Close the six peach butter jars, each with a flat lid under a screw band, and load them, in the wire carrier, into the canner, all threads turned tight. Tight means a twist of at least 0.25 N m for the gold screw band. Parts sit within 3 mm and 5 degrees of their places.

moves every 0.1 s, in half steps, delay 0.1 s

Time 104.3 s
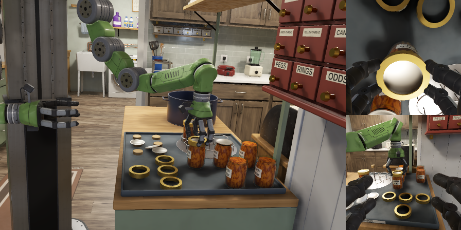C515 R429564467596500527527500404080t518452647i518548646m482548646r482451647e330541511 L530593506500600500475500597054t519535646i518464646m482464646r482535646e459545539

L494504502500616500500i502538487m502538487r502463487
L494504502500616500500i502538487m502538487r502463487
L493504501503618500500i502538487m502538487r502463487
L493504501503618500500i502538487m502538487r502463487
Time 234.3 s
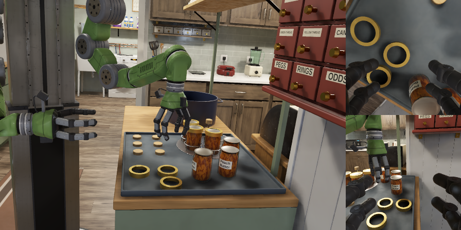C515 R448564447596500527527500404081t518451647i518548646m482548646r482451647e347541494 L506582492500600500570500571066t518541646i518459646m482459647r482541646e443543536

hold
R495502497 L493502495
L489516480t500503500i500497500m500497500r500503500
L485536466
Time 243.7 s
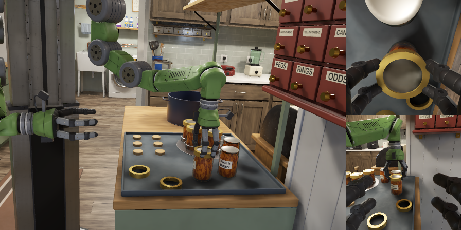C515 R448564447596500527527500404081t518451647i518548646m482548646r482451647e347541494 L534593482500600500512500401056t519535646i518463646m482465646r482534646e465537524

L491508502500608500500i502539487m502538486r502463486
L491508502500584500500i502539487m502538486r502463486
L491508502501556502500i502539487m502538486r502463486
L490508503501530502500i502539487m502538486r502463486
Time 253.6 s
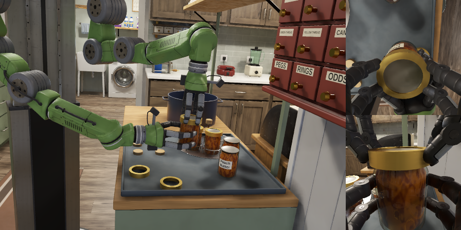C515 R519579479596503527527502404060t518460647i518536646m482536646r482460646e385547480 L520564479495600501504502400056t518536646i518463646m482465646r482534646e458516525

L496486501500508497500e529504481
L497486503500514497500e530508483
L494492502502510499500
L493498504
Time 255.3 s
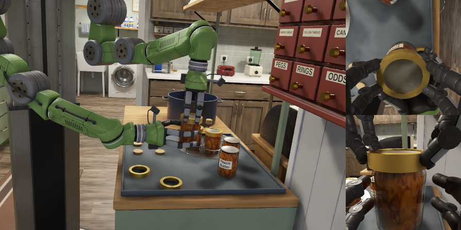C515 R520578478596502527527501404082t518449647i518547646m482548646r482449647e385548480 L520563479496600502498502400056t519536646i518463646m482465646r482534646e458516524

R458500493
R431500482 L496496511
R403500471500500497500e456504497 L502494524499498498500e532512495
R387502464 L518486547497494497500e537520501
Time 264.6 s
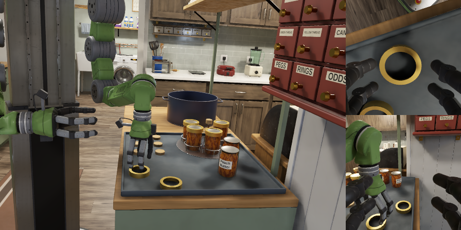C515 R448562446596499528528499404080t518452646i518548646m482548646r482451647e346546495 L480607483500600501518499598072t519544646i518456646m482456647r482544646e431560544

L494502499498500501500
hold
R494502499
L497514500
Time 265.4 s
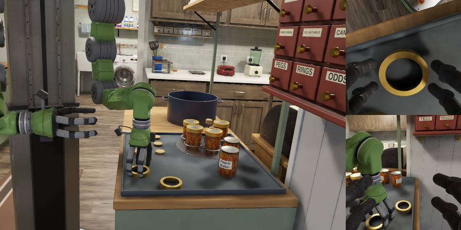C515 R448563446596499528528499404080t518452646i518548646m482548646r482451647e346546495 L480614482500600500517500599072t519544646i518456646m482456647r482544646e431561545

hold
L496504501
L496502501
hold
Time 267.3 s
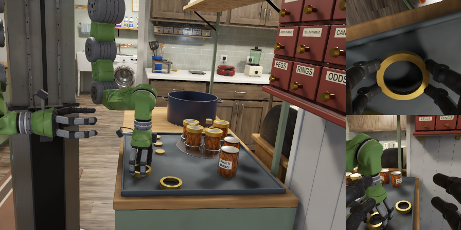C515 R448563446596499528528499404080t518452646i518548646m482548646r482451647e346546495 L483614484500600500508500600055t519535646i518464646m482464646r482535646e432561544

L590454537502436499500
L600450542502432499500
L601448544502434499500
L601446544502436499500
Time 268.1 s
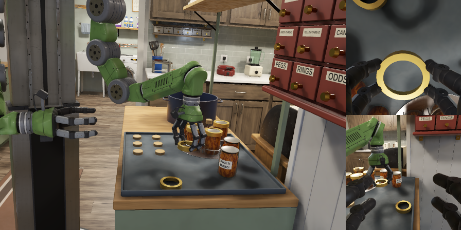C515 R448563446596499528528499404080t518452646i518548646m482548646r482451647e346546495 L526592501500600499425500566055t519535646i518464646m482464646r482535646e459553533

L601454547502446499500
L603466547502446499500
L597474545502450499500
L581478539500458497500
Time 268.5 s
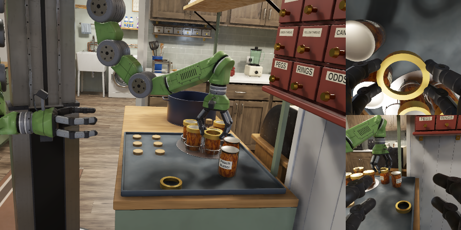C515 R448563446596499528528499404080t518452646i518548646m482548646r482451647e346546495 L550585511499600500405499530055t519535646i518464646m482464646r482535646e479544532

L559482531500470497500
L535486520500480497500
L512490511500490497500
L497494505
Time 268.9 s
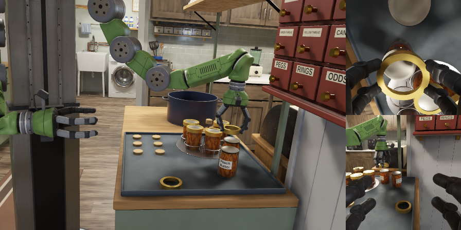C515 R448563446596499528528499404080t518452646i518548646m482548646r482451647e346546495 L564582516499600500400499509055t519535646i518464646m482464646r482535646e487539533

hold
hold
hold
L491518502
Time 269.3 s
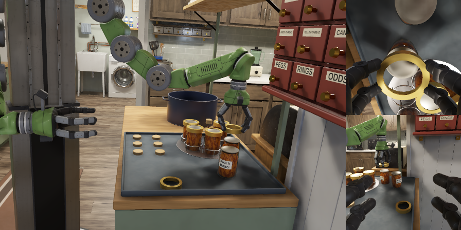C515 R448563446596499528528499404080t518452646i518548646m482548646r482451647e346546495 L564582516500600500400500508055t519535646i518464646m482464646r482535646e487539533

L493536501
L493534501
L491522502
L490512503
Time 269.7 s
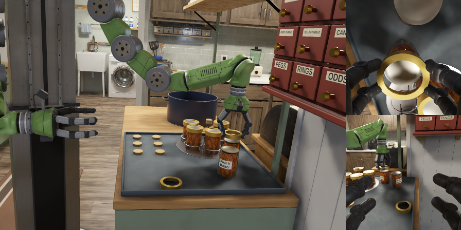C515 R448563446596499528528499404080t518452646i518548646m482548646r482451647e346546495 L564588516500600500400500509055t519535646i518464646m482464646r482535646e486541533

L490506503
L493504504
L493506504
L493508504
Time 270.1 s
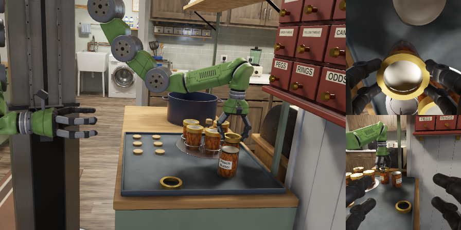C515 R448563446596499528528499404080t518452646i518548646m482548646r482451647e346546495 L564591516500600500400500509055t519535646i518464646m482464646r482535646e486542533

L491510502
L491506502
L491504502
L493506504
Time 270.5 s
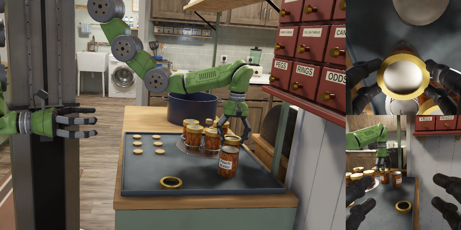C515 R448562446596499528528499404080t518452646i518548646m482548646r482451647e346546495 L564592516500600500400500509055t519535646i518464646m482464646r482535646e486542533

hold
hold
L493506504501518502500
L491506502501542502500
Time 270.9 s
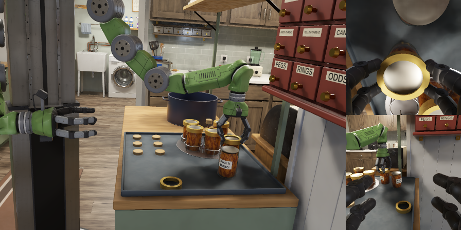C515 R448563446596499528528499404080t518452646i518548646m482548646r482451647e346546494 L564592516500600500401500510055t519535646i518464646m482464646r482535646e486542533

L491506502503574500500
L491506502502600499500
L490506503500612500500
L493506504501616502500
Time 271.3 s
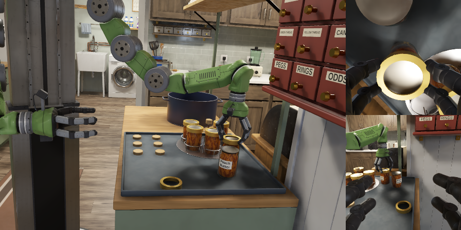C515 R448562446596499528528499404080t518452646i518548646m482548646r482451647e346546494 L564593516501600500417500556055t519535646i518465646m482464646r482535646e486542533

L491506502501618502500
L490506503501618502500
L490506503501616502500
L490506503500618500500
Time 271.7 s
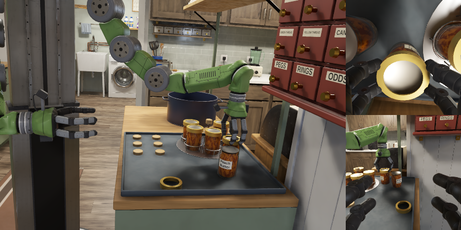C515 R448563446596499528528499404080t518452646i518548646m482548646r482451647e346546495 L564593516500600500499500600055t519535646i518464646m482464646r482535646e486540533

L490506503500618500500
L490506503501618502500
L491506502501618502500
L490506503500618500500
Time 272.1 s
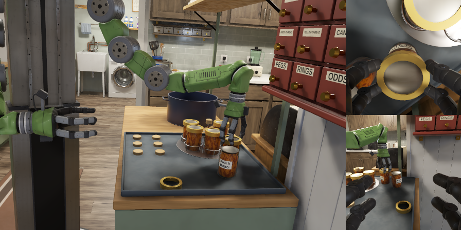C515 R448563446596499528528499404080t518452646i518548646m482548646r482451647e346546495 L564593516500600500576500564055t519535646i518464646m482464646r482535646e486539533

L490506503500618500500
L490506503501616502500
L490506503501616502500
L490506503500618500500
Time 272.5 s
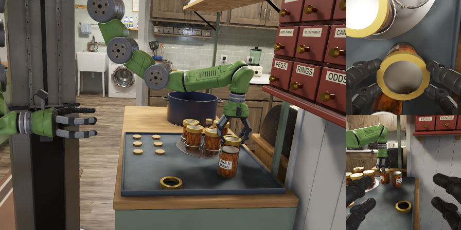C515 R448563446596499528528499404080t518452646i518548646m482548646r482451647e346546495 L564593516500600500599500484055t519535646i518465646m482464646r482535646e485538533

L490506503500618500500
L490506503501618502500
L490506503501618502500
L490506503500616500500
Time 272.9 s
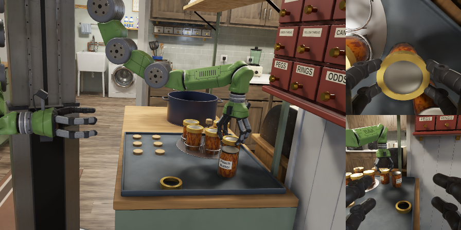C515 R448563446596499528528499404080t518452646i518548646m482548646r482451647e346546495 L564593516500600500550500414055t519535646i518464646m482464646r482535646e485536533

L490506503500616500500
L490506503501610502500
L490506503501584502500
L491506505501556502500
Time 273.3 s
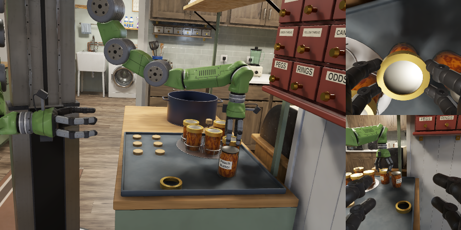C515 R448563446596499528528499404080t518452646i518548646m482548646r482451647e346546495 L564593516501600500479500402055t519535646i518464646m482464646r482535646e485535533

L491506505501530502500
hold
hold
Rt500497500i500503500m500503500r500498500 L488490502500494500500
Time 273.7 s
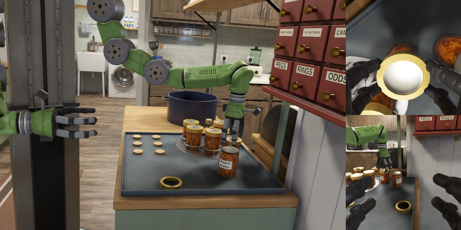C515 R448563446596499528528499404080t518452646i518548646m482548646r482451647e346546495 L564593516500600500454500411055t519535646i518464646m482464646r482535646e485534533

Rt500492500i500509500m500508500r500492500 L486472499500486500500
Rt500491500m500509500 L485436494502472499500
Ri500507500r500493500 L480406491502462499500
Rr500497500 L475390489500456500500
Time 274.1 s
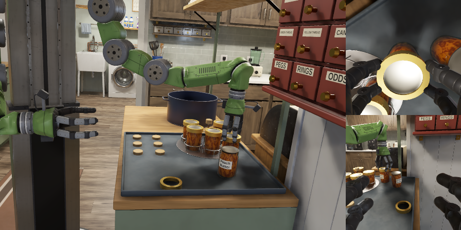C515 R449563446596499528528499404095t518444646i518556646m482556646r482445647e346546495 L563585515500600500469500405055t519535646i518465646m482464646r482535646e483532533

L473390486501448502500
L469414481501430502500
L464446475500414500500
Re510506481 L460472473498402501500e509482482
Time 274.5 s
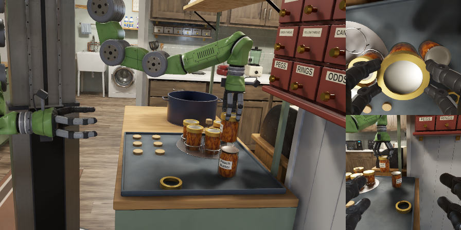C515 R448562446596499528528499404099t518442646i518557646m482557646r482443647e346546495 L558566511501600500514500401055t519535646i518465646m482464646r482535646e482526531

L459486472500396503500
L457490470501394502500
L456490472500394500500
L456490472500396500500
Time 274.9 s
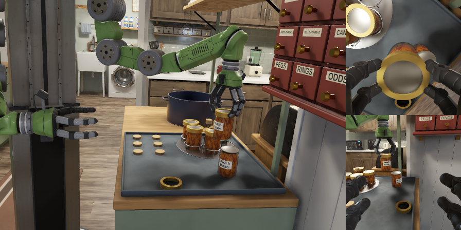C515 R448563446596499528528499404099t518442646i518557646m482557646r482443647e346546495 L552563505500600500573500432055t519535646i518465646m482464646r482535646e478526529

L456490472500396500500
L457490470500394500500
R497500503 L455492467498392501500
R510502510 L455490467498394501500
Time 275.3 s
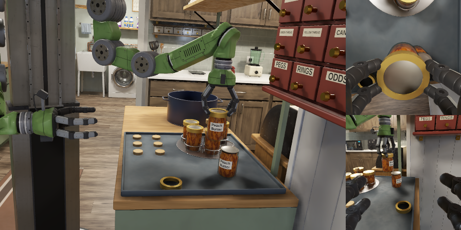C515 R448563446596499528528499404099t518442646i518557646m482557646r482443647e346546495 L543562497501600501599499515055t519535646i518465646m482464646r482535646e472527526

R529508520 L455490470498394501500
R555522535 L455490470498394501500
R579536549 L456490469498394501500
R595544556 L457492470498394501500
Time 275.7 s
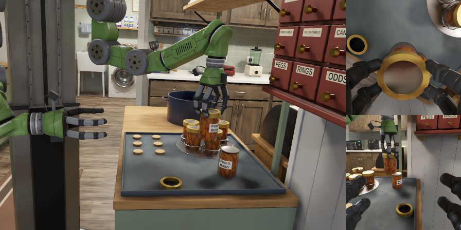C515 R458566452596499528528499404099t518442646i518557646m482557646r482443647e347548492 L535560490500600501558499581055t519535646i518465646m482464646r482535646e467525525

R602544558501502502500 L457492470500394500500
R608536559 L457492470500396500500
R610522557500500503500 L457492473500398500500
R607510552500500503500e564502471 L461492478500410500500e501468489
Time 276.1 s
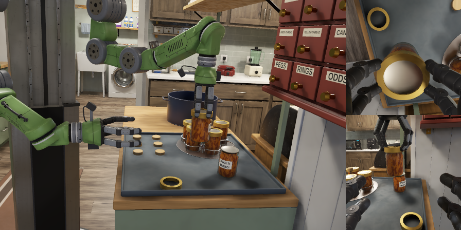C515 R482574464596499528528500404099t518442646i518557646m482557646r482443647e357551485 L527559483500600501483499599055t519535646i518465646m482464646r482535646e462523523

R599504545 L468492480499424498500e507474489
R575500534 L476494486499446498500
R545498520 L482496494500468500500
R518498509 L489494499500486500500
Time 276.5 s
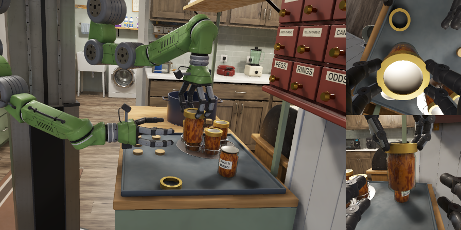C515 R502574472596499528528500404099t518442646i518557646m482557646r482443647e369553482 L522558478500600501438500579054t519535646i518465646m482464646r482535646e459520523

Li501537487m501538487r501463487
hold
hold
hold
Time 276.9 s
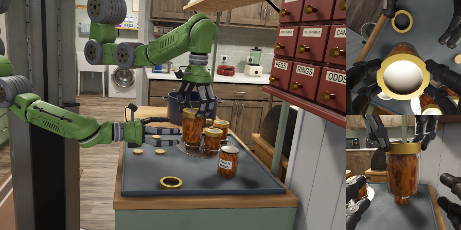C515 R503574473596500528528500404099t518442646i518557646m482557646r482443647e369553482 L522558478500600501435499576054t519535646i518465646m482464646r482535646e459520523

hold
R497500503
L494500505
hold
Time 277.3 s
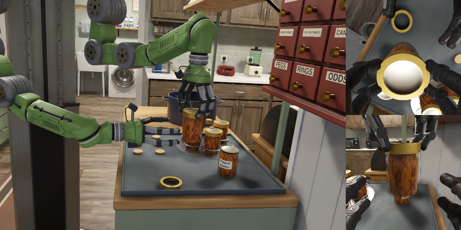C515 R504574473596500528528500404099t518442646i518557646m482557646r482443647e370553482 L522558478500600501436499576054t519535646i518465646m482464646r482535646e459520523

hold
L491496502
hold
R505500503t500508500i500494500m500494500r500505500
R526500510
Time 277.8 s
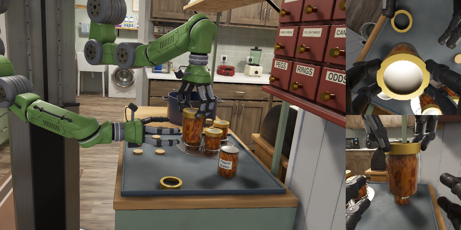C515 R504574473596500528528500404099t518442646i518557646m482557646r482443647e370553482 L522558478500600501436499576054t519535646i518465646m482464646r482535646e459520523

R544500516t500506500i500494500
R556500521i500494500m500494500r500505500e598456481 Le527506486
R553500521i500494500m500494500r500505500 Le528502487
R538498515i500494500m500494500r500505500
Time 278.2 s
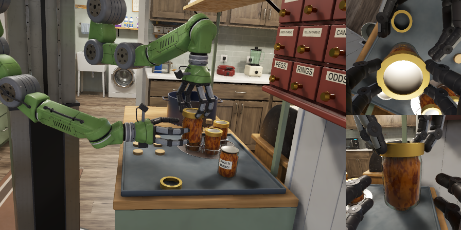C515 R514575476596500528528500404085t518450646i518551646m482551646r482448647e379550480 L522558478500600501436499577054t519535646i518465646m482464646r482535646e459521523

R519502510t500502500i500494500m500494500r500505500
R507494505t500503500i500494500m500494500r500505500
R498498504t500504500i500495500m500495500r500505500
Rt500504500i500495500m500495500r500505500
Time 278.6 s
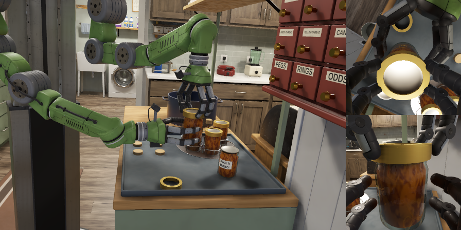C515 R521575478596500528528500404075t518452646i518543646m482543646r482455647e386547480 L522558478500600501436499576054t519535646i518465646m482464646r482535646e459520523

Rt500504500i500495500m500495500r500505500 Li501537487m501538487r501463487
Rt500504500i500495500m500495500r500505500 Li501537487m501538487r501463487
Rt500505500i500495500m500495500r500501500 L493498504500510500500i501537487m501538487r501463487
R493496501t500505500i500500501m500500501r500499500 L493498504500532500500i501537487m501538487r501463487
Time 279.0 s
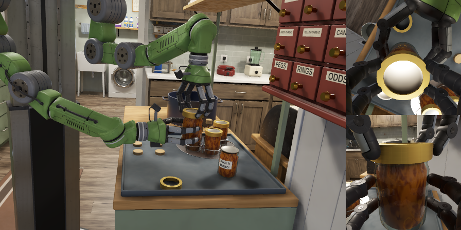C515 R521575478596500528528500404067t518456646i518539646m482539646r482458647e386547480 L522558478500600501436499577054t519535646i518465646m482464646r482535646e459520523

Rt500501500i500501500m500501500 L493498504500560500500i501537487m501538487r501463487
Rt500510499i500485498m500485498r500516498 L493498504500588500500i501537487m501538487r501463487
Rt500520497i500470493m500470493r500531494 L493498504500604500500i501537487m501538487r501463487
Rt500529493i500460486m500460486r500541488 L493498504500608500500i501537487m501538487r501463487e524496488
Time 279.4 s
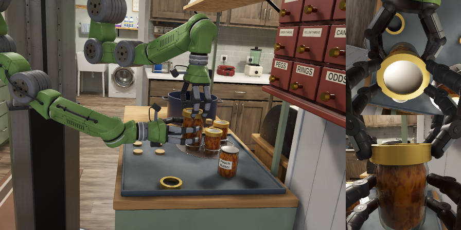C515 R521575478596500528528500404062t518459646i518537646m482537647r482459647e386547480 L522558478500600500483499599054t519535646i518465646m482464646r482535646e458517524

Ri500461487m500461487 L493498504500608500500i501537487m501538487r501463487e527506486
L494498502500608500500i501537487m501538487r501463487e527504486
Rm500462487 L494498502500608500500i501537487m501538487r501463487
L493498504500608500500i501537487m501538487r501463487e527500486
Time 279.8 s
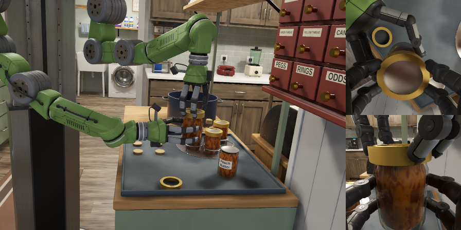C515 R521574478596500528528500404060t518460646i518536646m482536646r482460646e386547480 L522558478500600500560500580054t519535646i518465646m482464646r482535646e458516524

Re538484489 L491498502500608500500i501537487m501538487r501463487e529508484
L491498502500610500500i501537487m501538487r501463487e529506484
L493496504500610500500i501537487m501538487r501463487e527502486
L493500504500608500500i501537487m501538487r501463487e528504487
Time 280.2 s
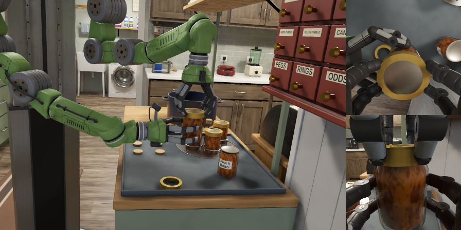C515 R521574478596500528528500404060t518460646i518536646m482536646r482460646e387547480 L522558478500600500598500521054t519535646i518465646m482464646r482535646e458517524

L494498502500594500500i501537487m501538487r501463487e528504487
L493496504500570500500i501537487m501538487r501463487
L493496504500552500500i501537487m501538487r501463487e528502487
L493498504500544500500i501537487m501538487r501463487e528504487
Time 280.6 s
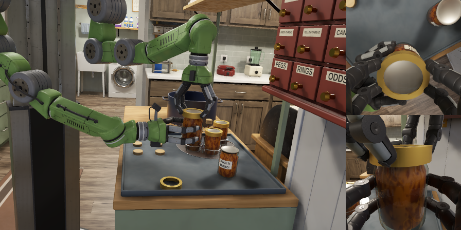C515 R521574478596500528528500404060t518460646i518536646m482536646r482460646e386547480 L522558479500600501586500450054t519535646i518465646m482464646r482535646e458517524

L493496504500544500500i501537487m501538487r501463487
L493496504500544500500i501537487m501538487r501463487
L491496502500544500500i501537487m501538487r501463487e529504484
L491496502500544500500i501537487m501538487r501463487e529506484
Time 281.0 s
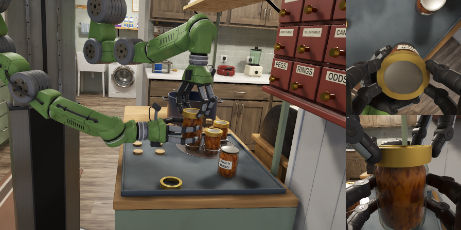C515 R521574478596500528528500404060t518460646i518536646m482536646r482460646e386547480 L522558479500600500568500427054t519535646i518465646m482464646r482535646e458516524

L493498504500546500500i501537487m501538487r501463487e530506486
Re541482490 L493496504500546500500i501537487m501537487r501463487e528500487
L493498504500540500500t499473491i501537487m501537487r501463487
R491498502500498500500i500464489m500464489 L493496504500486500500i502537488m502537488r501463487
